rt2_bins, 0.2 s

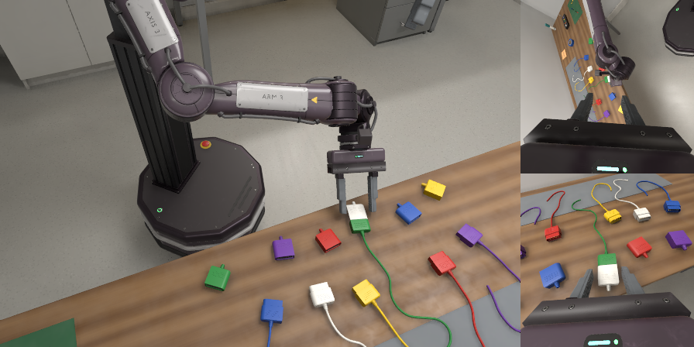R 610 -297 23, 35 -66 -67, -88 -47 0, 52. L 600 -85 332, -10 -63 -77, -16 78 -61, 52. Camera 599 -803 710, -24 58 -78, 92 39 1

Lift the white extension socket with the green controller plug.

0 128 128 124 128 128 128 135 128 128 128 128 128 128 135
